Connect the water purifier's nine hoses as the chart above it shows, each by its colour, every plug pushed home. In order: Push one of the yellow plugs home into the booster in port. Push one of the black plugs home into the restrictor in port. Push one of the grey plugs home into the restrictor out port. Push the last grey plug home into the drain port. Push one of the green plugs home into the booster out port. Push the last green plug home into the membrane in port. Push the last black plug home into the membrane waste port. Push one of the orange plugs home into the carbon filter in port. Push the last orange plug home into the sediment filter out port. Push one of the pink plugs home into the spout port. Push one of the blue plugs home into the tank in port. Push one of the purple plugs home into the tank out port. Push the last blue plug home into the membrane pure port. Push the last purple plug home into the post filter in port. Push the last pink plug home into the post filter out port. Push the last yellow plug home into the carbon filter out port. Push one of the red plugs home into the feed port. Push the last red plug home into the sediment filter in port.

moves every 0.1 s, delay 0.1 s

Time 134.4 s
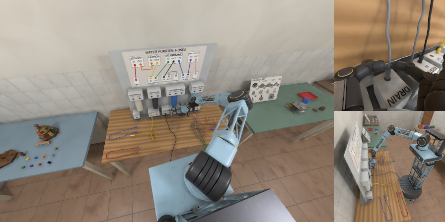C550 R533757452443582504418444484017t500479658i530625656m500519660r470622659e613624373 E484550

Rt500505500m500495500
Rt500504500m500495500
Rt500503500m500495500
Rt500504500m500495500
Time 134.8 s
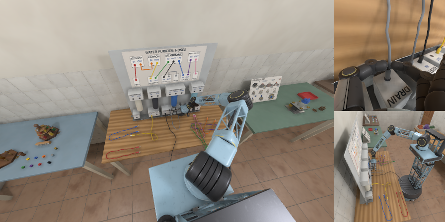C550 R533757452443582504418444484005t500484658i530625657m500513660r470622659e613624373 E484550

Rt500504500m500494500
Rt500505499m500494499
Rt500501499m500498499
Rt500508495i500498502m500487492r500500499
Rt500514490i500494505m500477484r500497502
Rt500519487i500492507m500471478r500494505
Ri500492506m500473480r500494505
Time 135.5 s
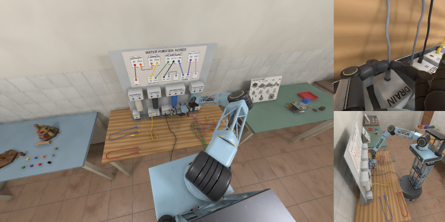C550 R533757452443582503418444484000t500487658i530623659m500508660r470619662e613624373 E484550

Ri500492506r500495504
Rt500514492i500492506m500479486r500495504
Rt500510494i500492505m500483490r500493505
R499500503t500507496i500492505m500488493
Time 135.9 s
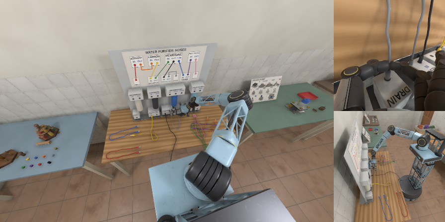C550 R533757452443582503418444484000t500488657i530613666m500507659r470611668e613624373 E484550

R498500507t500508496i500492505r500498501
R498500510t500509495i500492505m500486492r500501499
R498499513t500511494i500493504m500483490
R498498515t500512492i500496502m500481487
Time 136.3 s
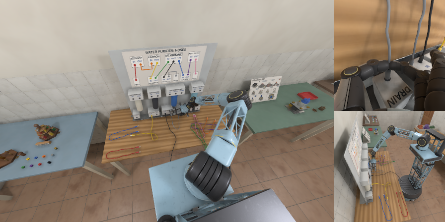C550 R532757453443582503419444484000t500488658i530604673m500507660r470604673e612625374 E484550

R498499515t500514491m500478485
Rt500516490i500499500m500476483
R498499513t500517489i500498500m500474481
Ri500498501
